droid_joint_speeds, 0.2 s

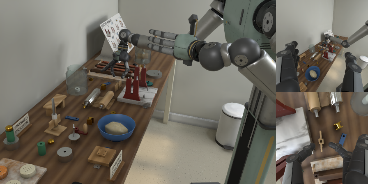R joints 32 -1 45 71 -18 -100 6, 596 -396 87, 15 30 -94, 89 -46 -1, 36, tips 0 -28 145, 23 99 132, 0 26 146, -23 102 129. L joints -2 54 30 125 -65 38 147, 438 224 504, 29 -95 -13, -95 -27 -11, 126, tips 0 76 145, 23 -74 147, 0 -74 147, -23 -74 147. Torso joints 928. Base. Camera 642 1136 792, -10 -88 -47, -100 8 6

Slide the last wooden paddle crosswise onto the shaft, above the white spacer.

[-0.08, 0.02, -0.05, -0.18, 0.03, 0.25, 0.02, 0.71, 0.000, 0.000, 0.000, 0.000, 0.000, 0.000, 0.000, 0.000, 0.000, 0.000, 0.000, 0.000, 0.00, 0.00, 0.00, 0.00, 0.00, 0.00, 0.00, 0.00, 0.000, 0.000, 0.000, 0.000, 0.000, 0.000, 0.000, 0.000, 0.000, 0.000, 0.000, 0.000, 0.000, 0.000, 0.000, 0.00]
